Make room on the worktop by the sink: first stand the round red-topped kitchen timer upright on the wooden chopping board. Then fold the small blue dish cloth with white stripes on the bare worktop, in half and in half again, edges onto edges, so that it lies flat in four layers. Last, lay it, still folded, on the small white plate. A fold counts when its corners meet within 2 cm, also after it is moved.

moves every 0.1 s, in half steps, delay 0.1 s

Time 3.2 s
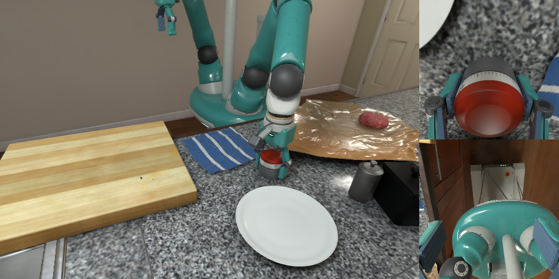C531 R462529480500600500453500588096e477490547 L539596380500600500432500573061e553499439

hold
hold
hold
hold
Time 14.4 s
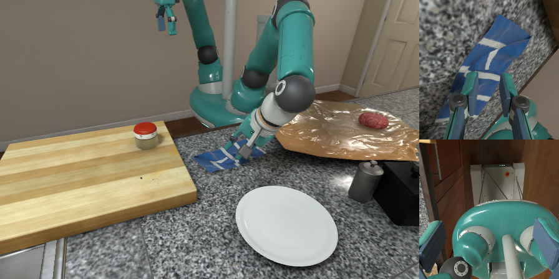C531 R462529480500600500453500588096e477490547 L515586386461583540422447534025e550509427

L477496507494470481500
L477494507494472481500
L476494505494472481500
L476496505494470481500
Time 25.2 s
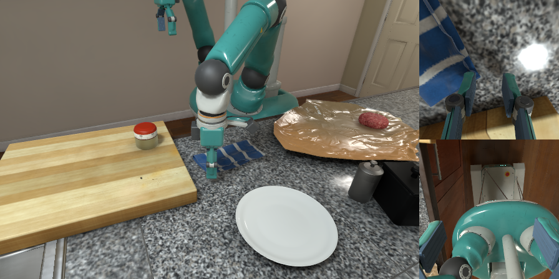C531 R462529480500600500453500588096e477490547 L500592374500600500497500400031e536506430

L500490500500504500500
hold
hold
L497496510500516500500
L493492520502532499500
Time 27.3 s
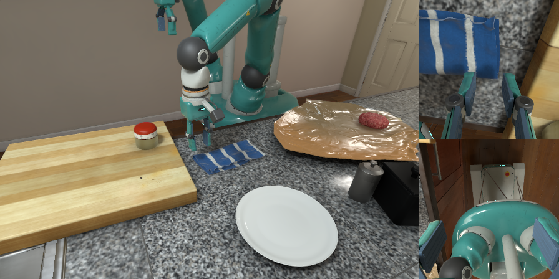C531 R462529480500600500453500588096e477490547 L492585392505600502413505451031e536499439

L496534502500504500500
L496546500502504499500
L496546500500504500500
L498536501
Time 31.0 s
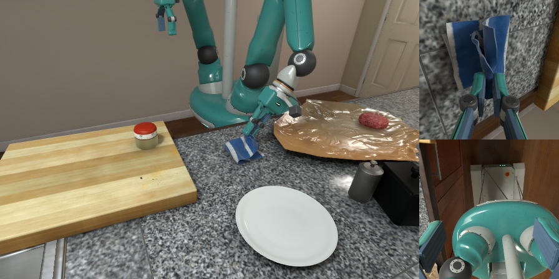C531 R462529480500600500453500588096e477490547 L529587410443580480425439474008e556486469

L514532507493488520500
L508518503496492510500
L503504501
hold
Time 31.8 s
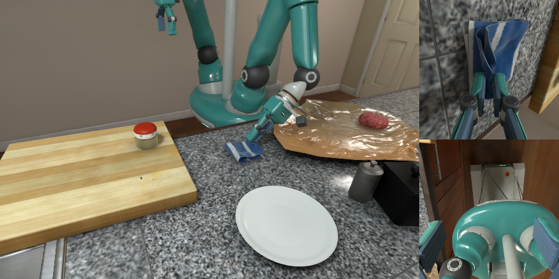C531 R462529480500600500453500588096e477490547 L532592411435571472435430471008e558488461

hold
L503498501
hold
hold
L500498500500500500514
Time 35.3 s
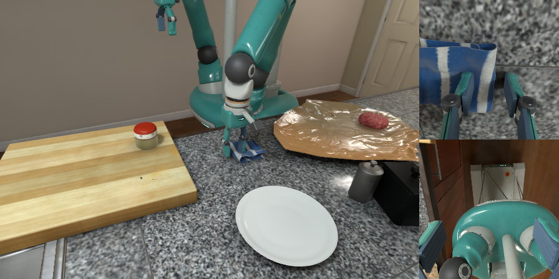C531 R462529480500600500453500588096e477490547 L517596399500600500408501461036e549494447

L511502506498500501476
L513498505
L513500505500500500471
L512500504
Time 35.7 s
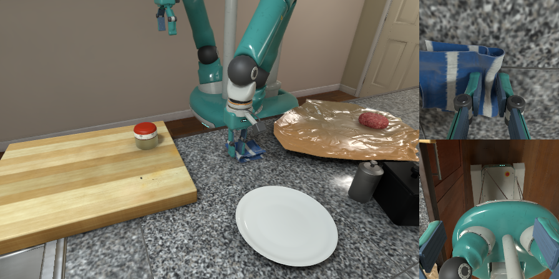C531 R462529480500600500453500588096e477490547 L519597400500600500408500461011e550494447

L510500504
hold
hold
L503500501
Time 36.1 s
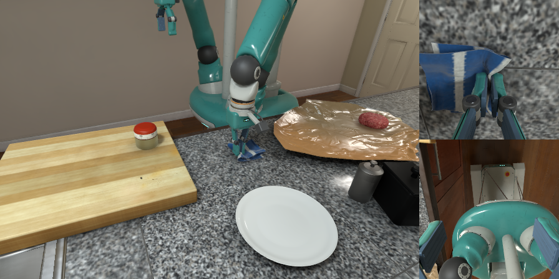C531 R462529480500600500453500588096e477490547 L520597401500600500408500461003e550493448

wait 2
L510472503500488500500
L516446502500476500500
L519438499501470502500
L520444492502466499500
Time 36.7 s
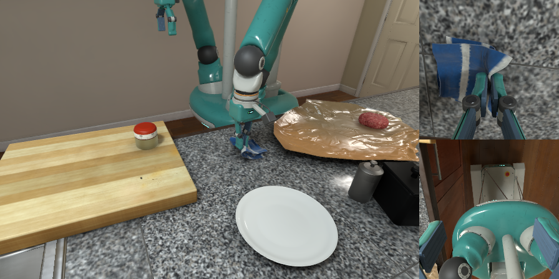C531 R462529480500600500453500588096e477490547 L523589401500600500413500450003e552491452

L523452482502464499500
L524460473500462500500
L523472460500462500500
L520482449500462500500
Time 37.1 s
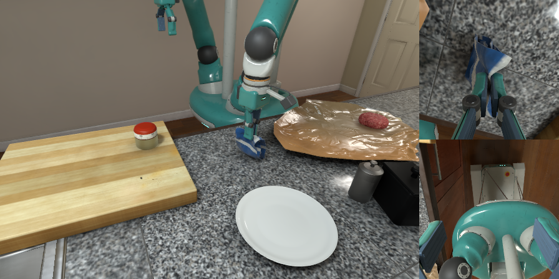C531 R462529480500600500453500588096e477490547 L528579395500600500433500426003e554490454

L517492441499462498500
L516498439499464498500
L516498439500464500500
L516500439500462500500
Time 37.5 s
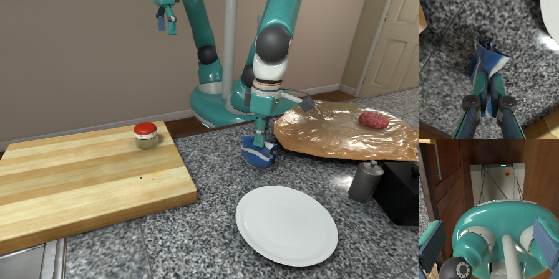C531 R462529480500600500453500588096e477490547 L532578383500600501454501411003e552493448

L514502440497462499500
L512504439497464499500
L512508435500466500500
L512512428500470500500
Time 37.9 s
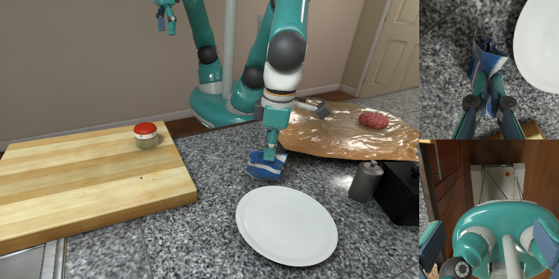C531 R462529480500600500453500588096e477490547 L535580367500600501484501401003e550502435

L509520421497474499500
L505526418497476499500
L504528420496480500500
L506528424492486501500
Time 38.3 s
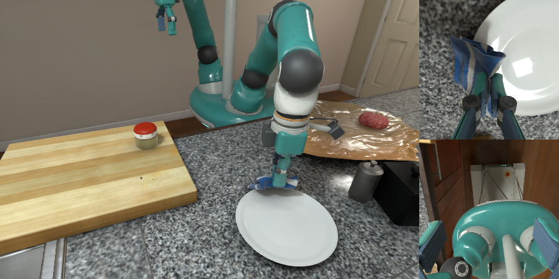C531 R462529480500600500453500588096e477490547 L536585350500600500502500400003e546517420

L504526431486492502500
L503524438481498501500
L504518446481500501500
L504514457485500500500
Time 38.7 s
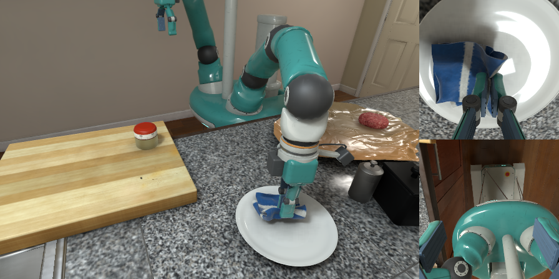C531 R462529480500600500453500588096e477490547 L537591337499600490506490401003e545526415

L501506476491500499500
L500500494
hold
L501496502498500501500
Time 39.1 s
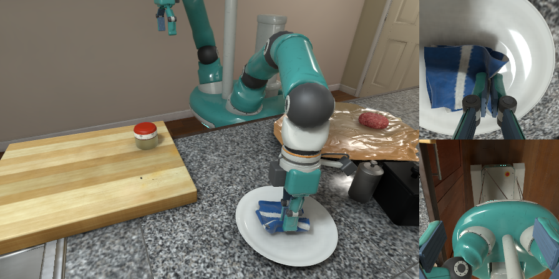C531 R462529480500600500453500588096e477490547 L537593333500599485506485401003e545529413

hold
hold
hold
hold
L501498491500500500518
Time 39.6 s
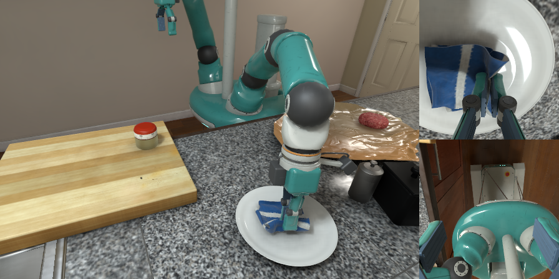C531 R462529480500600500453500588096e477490547 L537592333499599484506484401003e545528413

L502498484500500500532
L503496481
L502494484
L501494491
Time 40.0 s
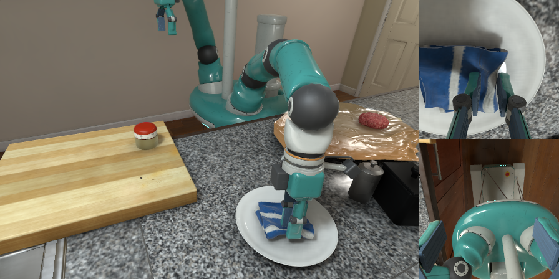C531 R462529480500600500453500588096e477490547 L538592330499599484506484401026e544533411

hold
hold
L502478504498514494500
L500460506495528489504
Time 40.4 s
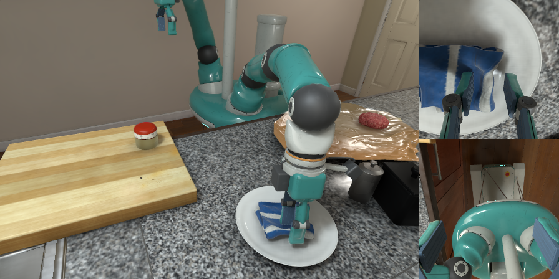C531 R462529480500600500453500588096e477490547 L538590329500599484501484401036e543534410

L502454514497534486500
L505458522497534486511
L510468530495534487500
L514478540495536487509
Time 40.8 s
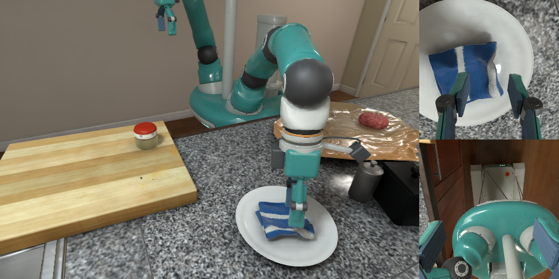C531 R462529480500600500453500588096e477490547 L538583333505598480477482404047e544526414

L516488545497536486500
L516496545497534486509
L516500545495534487500
L516500545495534487509
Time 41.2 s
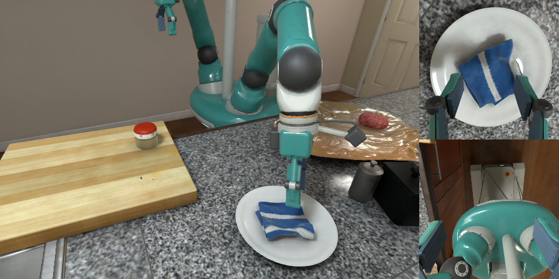C531 R462529480500600500453500588096e477490547 L542581342509596474450482415061e548511425

L519498546497534486500
L519500546497534486509
L518502544497534486500
L518504544497534486509
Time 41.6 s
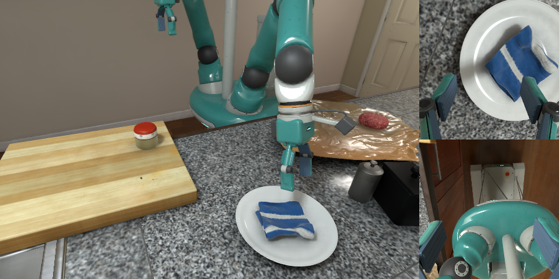C531 R462529480500600500453500588096e477490547 L545581352512594468428486432075e551501436

L518508544497534486500
L517510543497534486510
L517512543497534486500
L517514541495534487509
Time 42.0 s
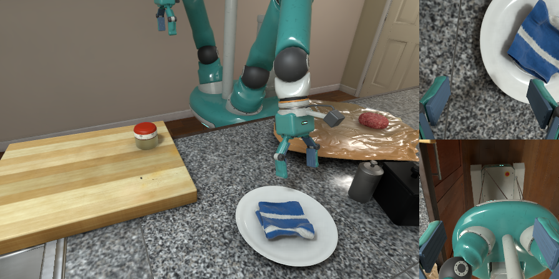C531 R462529480500600500453500588096e477490547 L549584362512591461411493454089e554496445

L517514536495532489500
L515512531498528490500
L509506518500516494500
L503502507
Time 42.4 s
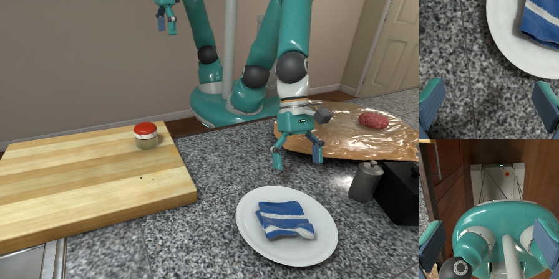C531 R462529480500600500453500588096e477490547 L553587369511589456403500476096e556492451

hold
L500498500
L499496498500496500491
L492494490503486503500
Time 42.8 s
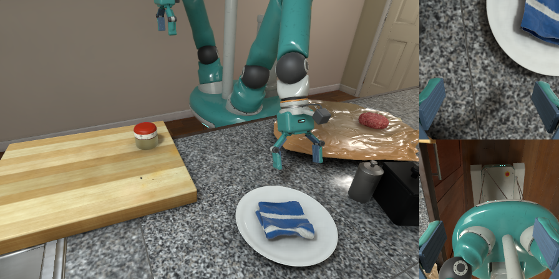C531 R462529480500600500453500588096e477490547 L553587370511589456403500476096e556492452

L485492485507474508483
L482492482508468510500
L482494482508466510481
L481492480506468510500
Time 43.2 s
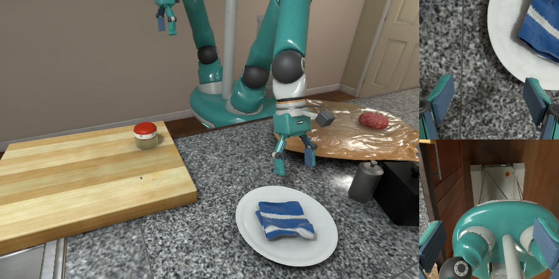C531 R462529480500600500453500588096e477490547 L549586366514592465411496454073e554495446

L481492480507468512488
L482492482509468511500
L483494481508468510487
L483494481508468510500
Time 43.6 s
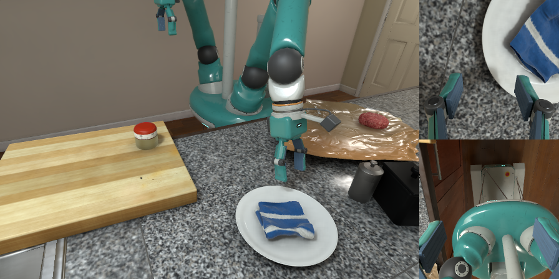C531 R462529480500600500453500588096e477490547 L545585362514595473424493435060e553497441

L481496480508468510490
L483498479508468510500
L483500481508468510495
L483500481506468510500
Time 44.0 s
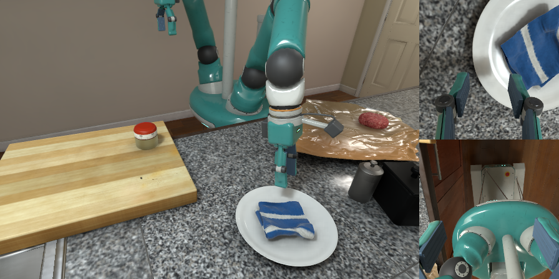C531 R462529480500600500453500588096e477490547 L541585357512598483443493418045e550502434

L483500481506468510495
L485502480508468510500
L485504480508468510495
L485506480508468510500
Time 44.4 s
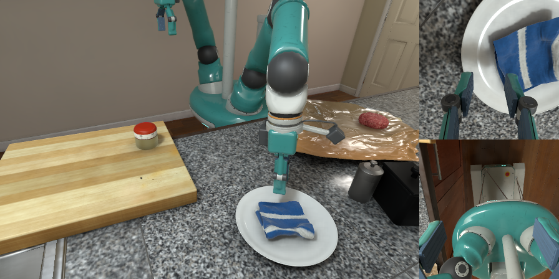C531 R462529480500600500453500588096e477490547 L537585353508599491466495406036e547509427

L485506480508468510495
L486506482508468510500
L487510484506470510500
L490520487503480507500
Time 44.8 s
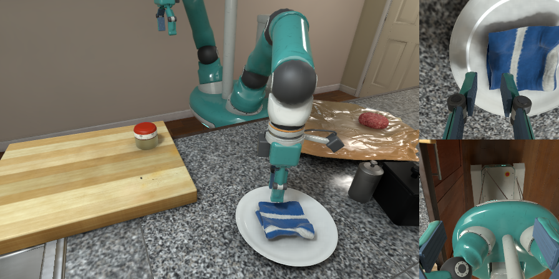C531 R462529480500600500453500588096e477490547 L534587349502600499490499400028e545517420

L494528492
L497530497
L500526500500500500500
L503514501
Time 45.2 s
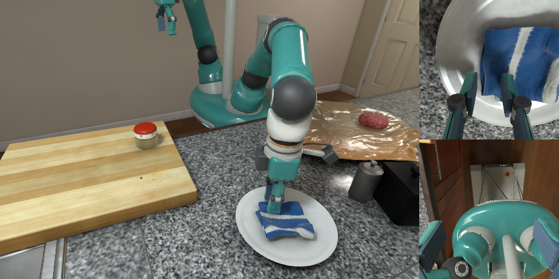C531 R462529480500600500453500588096e477490547 L533594347500600500497500400028e544522417

hold
hold
L501498497500500500493
L500500494500500500486
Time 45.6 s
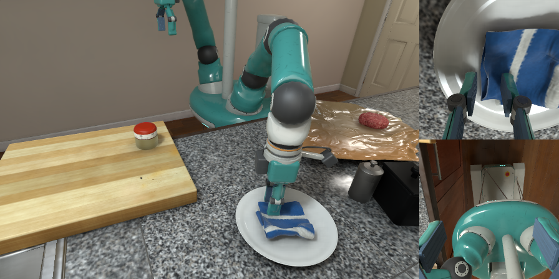C531 R462529480500600500453500588096e477490547 L533595347500600500497500400028e544522417

L499500492
L499498492500500500481
L501500493
L501500493500500500495
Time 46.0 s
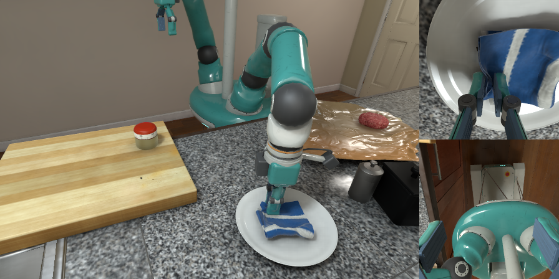C531 R462529480500600500453500588096e477490547 L533595345500600500497500400008e544524415

L501498493
L500500496
hold
hold
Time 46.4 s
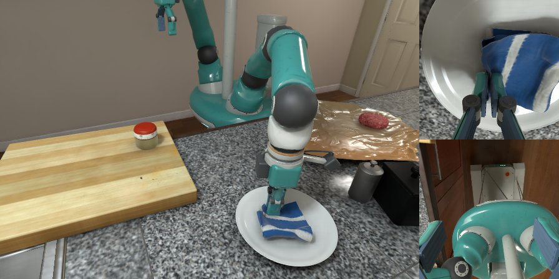C531 R462529480500600500453500588096e477490547 L533595344500600500497500400003e543526414

hold
L499484498487498499500
L499468498474496500500
L499462498468494500500
L498468496468490500500
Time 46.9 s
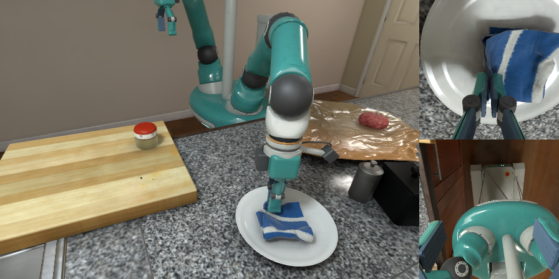C531 R462529480500600500453500588096e477490547 L533591344500599487499487401003e545519419

L494484492471486499500
L494498490471482499500
L493510492471486499500
L495518498476494499500
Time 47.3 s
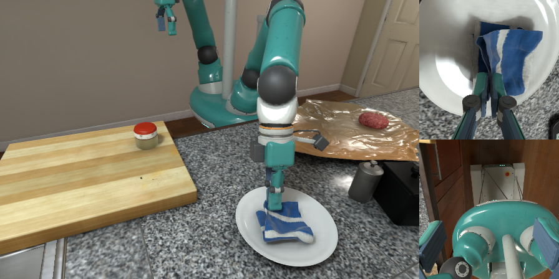C531 R462529480500600500453500588096e477490547 L531589342505593463510463408003e546508428

L498512501485498500500
L500502500
hold
hold
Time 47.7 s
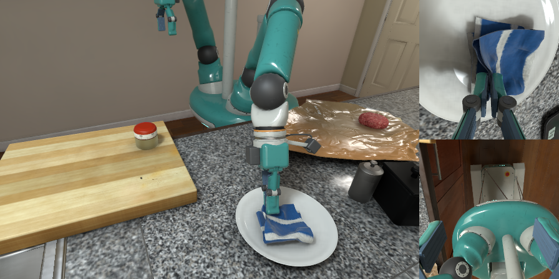C531 R462529480500600500453500588096e477490547 L531591342505590457511456411003e547507429

hold
L503500503
L506500504500500500519
L505496507
L503494507
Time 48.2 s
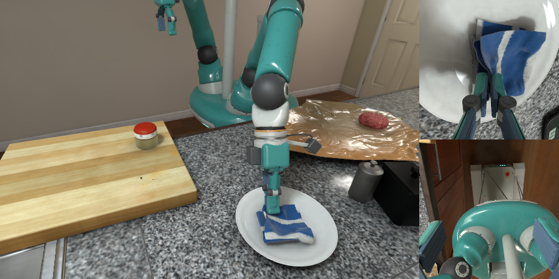C531 R462529480500600500453500588096e477490547 L531591342505590457511456411003e547507429

hold
hold
L500498500
hold
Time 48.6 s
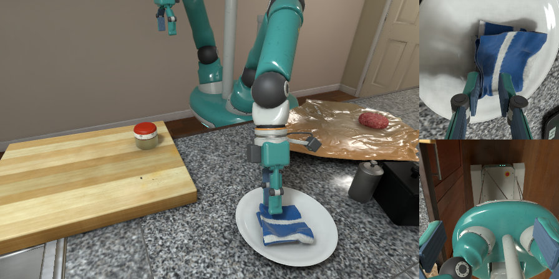C531 R462529480500600500453500588096e477490547 L531591343505590457511456411022e547506430

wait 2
L503488512
L505478522
L508472520
L510474513
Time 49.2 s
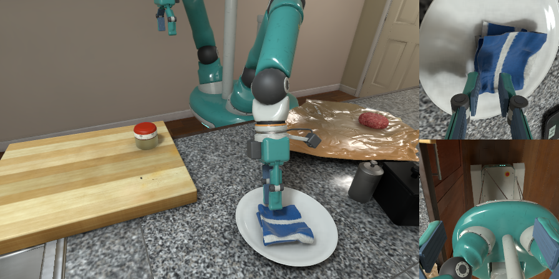C531 R462529480500600500453500588096e477490547 L532589345505590457511456411022e548504432

L507482506
hold
hold
hold
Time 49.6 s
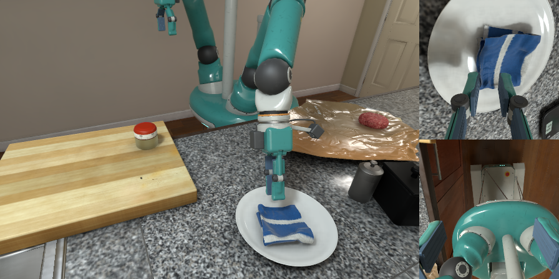C531 R462529480500600500453500588096e477490547 L533586347505590457511456411022e549502434

L512502487512496502508
L524504473522494502518
L527508465528492504500
L526508463528492506526
